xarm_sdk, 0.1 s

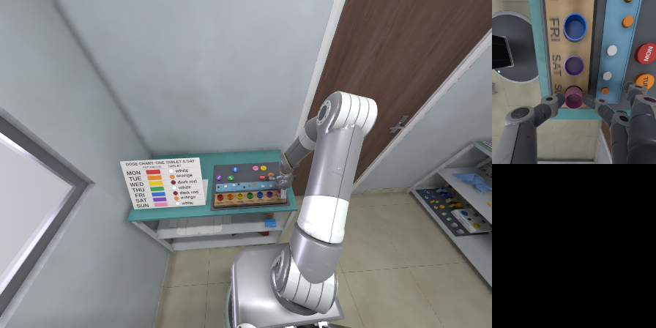R 512 -104 71, 0 0 -100, 100 -7 0, 31, tips 0 -28 176, 30 97 176, 0 26 178, -30 95 176. Base. Camera 18 149 920, 65 -6 -76, -10 -100 0
arm.set_servo_cartesian([512.1, -104.3, 71.4, -179.9, 0.2, 85.9])
arm.set_gripper_position(173)
arm.move_thumb(0.0, -28.1, 175.7)
arm.move_index(30.3, 96.7, 175.8)
arm.move_middle(0.0, 26.1, 178.0)
arm.move_ring(-30.3, 95.0, 176.2)
base.move(0.0, 0.0, 0.0)

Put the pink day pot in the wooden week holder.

arm.set_servo_cartesian([512.2, -104.3, 63.3, -180.0, 0.2, 85.8])
arm.set_gripper_position(89)
arm.move_thumb(0.0, -22.8, 174.4)
arm.move_index(30.3, 96.3, 176.0)
arm.move_middle(0.0, 18.1, 175.9)
arm.move_ring(-30.3, 95.7, 176.0)
base.move(0.2, 0.0, 0.0)
